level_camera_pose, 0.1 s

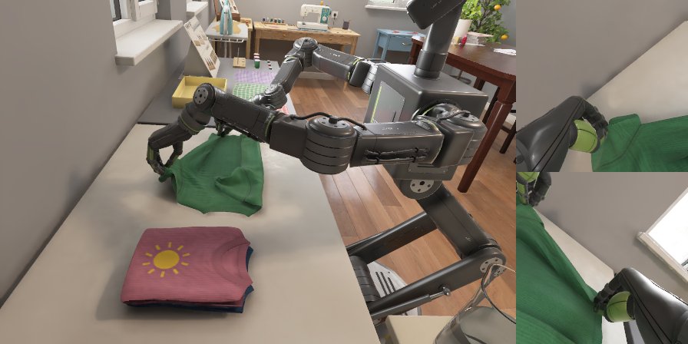R -93 470 1019, -42 91 -1, -91 -42 -4, 0, tips 15 39 125, 21 51 126, 2 47 125, -13 47 121, -28 49 110. L -205 437 717, -6 100 -1, 100 6 3, 0, tips 16 -46 121, 20 -59 126, 4 -54 124, -13 -52 122, -28 -54 109. Base. Camera 495, 4 52 85, 100 -7 0
R477617505458591499409458496000t500500500i500500500m500500500r500500500l500500500 L449609429494600499600506503000t500500500i500500500m500500500r500500500l500500500 B500500500

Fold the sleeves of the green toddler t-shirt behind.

R477618505t504533484i498480492m502493496 Lt502482491i500518493m500506497
